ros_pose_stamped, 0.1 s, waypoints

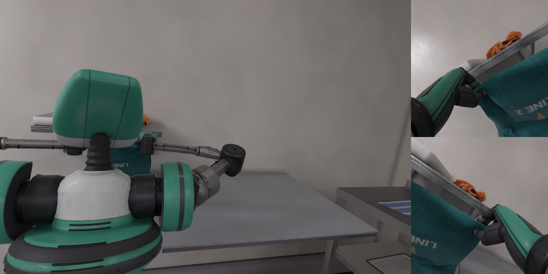R 563 -109 1082, 71 3 -70, 70 -5 71, 3, tips 15 42 123, 22 60 126, 4 60 126, -13 55 123, -27 55 109. L 561 103 1082, 73 -6 -68, -69 -6 -73, 0, tips 19 -44 123, 16 -60 126, 3 -56 125, -13 -50 122, -27 -52 109. Base. Camera -515 -113 1354, 95 -26 -19, -25 -96 9
right_pose: {position: {x: 0.5626, y: -0.1095, z: 1.0820}, orientation: {x: 0.663, y: 0.641, z: 0.292, w: 0.256}}
right_gripper: {position: 0.0029}
right_thumb: {thumb_x: 0.0152, thumb_y: 0.0418, thumb_z: 0.1229}
right_index: {index_x: 0.0220, index_y: 0.0596, index_z: 0.1261}
right_middle: {middle_x: 0.0037, middle_y: 0.0599, middle_z: 0.1258}
right_ring: {ring_x: -0.0128, ring_y: 0.0546, ring_z: 0.1229}
right_little: {little_x: -0.0272, little_y: 0.0546, little_z: 0.1092}
left_pose: {position: {x: 0.5608, y: 0.1032, z: 1.0825}, orientation: {x: -0.658, y: 0.639, z: -0.308, w: 0.252}}
left_gripper: {position: 0.0000}
left_thumb: {thumb_x: 0.0193, thumb_y: -0.0437, thumb_z: 0.1227}
left_index: {index_x: 0.0156, index_y: -0.0603, index_z: 0.1259}
left_middle: {middle_x: 0.0035, middle_y: -0.0556, middle_z: 0.1254}
left_ring: {ring_x: -0.0126, ring_y: -0.0504, ring_z: 0.1219}
left_little: {little_x: -0.0272, little_y: -0.0519, little_z: 0.1094}
base: {forward: 0.0000, left: 0.0000, turn_left: 0.000}

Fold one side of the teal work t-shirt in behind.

right_pose: {position: {x: 0.5543, y: -0.1094, z: 1.0880}, orientation: {x: 0.662, y: 0.642, z: 0.292, w: 0.253}}
right_gripper: {position: 0.0000}
right_thumb: {thumb_x: 0.0191, thumb_y: 0.0690, thumb_z: 0.1087}
right_index: {index_x: 0.0200, index_y: 0.0397, index_z: 0.1179}
right_middle: {middle_x: 0.0046, middle_y: 0.0495, middle_z: 0.1216}
right_ring: {ring_x: -0.0129, ring_y: 0.0531, ring_z: 0.1212}
right_little: {little_x: -0.0270, little_y: 0.0546, little_z: 0.1092}
left_pose: {position: {x: 0.5530, y: 0.1032, z: 1.0871}, orientation: {x: -0.656, y: 0.641, z: -0.312, w: 0.249}}
left_thumb: {thumb_x: 0.0200, thumb_y: -0.0698, thumb_z: 0.1085}
left_index: {index_x: 0.0193, index_y: -0.0384, index_z: 0.1171}
left_middle: {middle_x: 0.0045, middle_y: -0.0463, middle_z: 0.1208}
left_little: {little_x: -0.0271, little_y: -0.0518, little_z: 0.1094}
base: {forward: -0.0546, left: 0.0022, turn_left: 0.002}
